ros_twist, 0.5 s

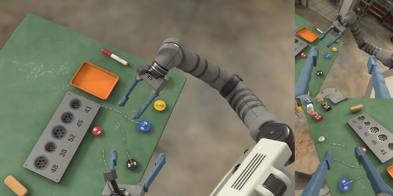R 502 -74 197, 3 79 -61, 100 -8 -5, 56. L 327 101 417, 36 -82 -44, -82 -50 27, 124. Camera 149 378 1475, 24 -37 -90, -76 -65 7

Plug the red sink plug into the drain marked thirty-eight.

right_twist: {linear: {x: 0.121, y: 0.118, z: -0.139}, angular: {x: -0.32, y: -0.03, z: -0.02}}
right_gripper: {position: 0.056}
left_twist: {linear: {x: 0.000, y: 0.000, z: 0.000}, angular: {x: 0.00, y: 0.00, z: 0.00}}
left_gripper: {position: 0.124}
